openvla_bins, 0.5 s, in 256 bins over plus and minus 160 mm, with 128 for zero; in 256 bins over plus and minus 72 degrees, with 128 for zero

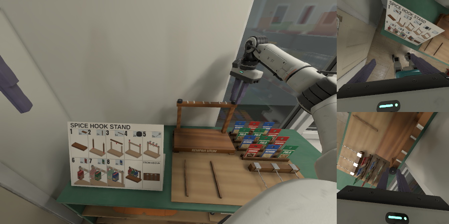R 353 -63 635, 1 81 59, -33 -55 77, 27. L -303 6 171, 0 81 59, 87 -29 41, 128. Base. Head -30 36. Camera 1384, 0 -81 -59

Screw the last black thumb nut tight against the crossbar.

128 128 128 128 212 189 73 128 128 128 128 128 128 255 128 128 128 128 128
